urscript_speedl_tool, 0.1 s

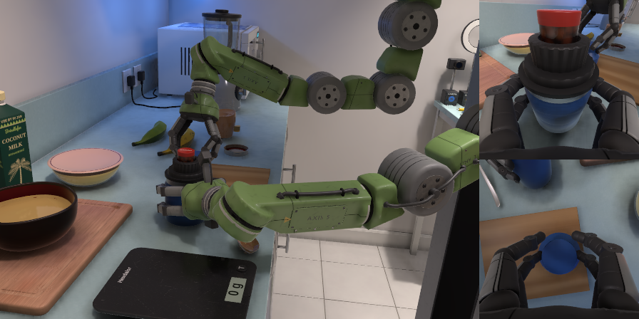R -99 370 1027, -12 89 -44, -97 0 26, 40, tips 18 -28 146, 18 27 146, -18 34 147, -18 -34 147. L -94 386 843, -45 28 85, 88 1 47, 73, tips 18 44 146, 18 -45 147, -18 -48 147, -18 46 147. Base. Camera 437, 1 34 94, 100 -4 0

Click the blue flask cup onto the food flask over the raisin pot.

speedl(in_tool([0.000, 0.000, 0.000, 0.00, 0.00, 0.00]), a=5) # right
rq_move(170) # right
set_thumb([0.000, 0.000, 0.000]) # right
set_index([0.000, 0.000, 0.000]) # right
set_middle([0.000, -0.010, 0.002]) # right
set_ring([0.000, 0.011, 0.002]) # right
speedl(in_tool([0.000, 0.000, 0.000, 0.00, 0.00, 0.00]), a=5) # left
rq_move(138) # left
set_thumb([0.000, 0.000, 0.000]) # left
set_index([0.000, 0.000, 0.000]) # left
set_middle([0.000, 0.000, 0.000]) # left
set_ring([0.000, 0.000, 0.000]) # left
set_base([0.000, 0.000, 0.00])
